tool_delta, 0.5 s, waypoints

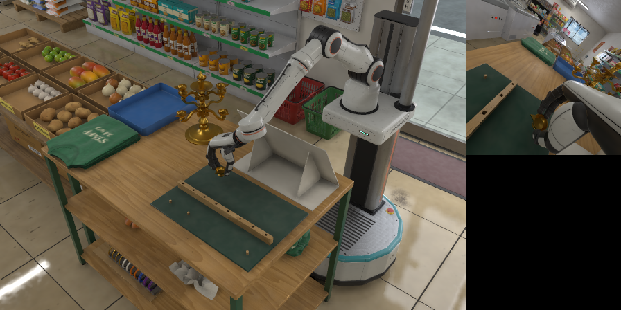R -59 1140 1407, -3 100 2, -73 -4 69, 37, tips 22 38 177, 34 96 178, 9 96 178, -14 58 84, -30 58 75. Base. Camera 2041, -1 61 79, 100 1 0

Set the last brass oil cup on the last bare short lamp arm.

R470559422501500476485t500509498i499498500m500495498r500503496l500501498 B500500500
